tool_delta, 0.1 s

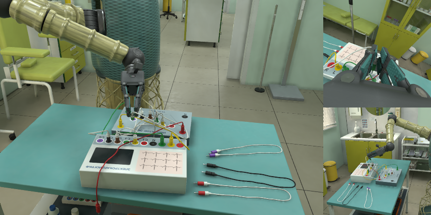R -88 449 811, 5 40 -91, -100 1 -5, 12. Camera 664, 1 48 88, 100 -2 0

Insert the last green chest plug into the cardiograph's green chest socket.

R471516518490504504488
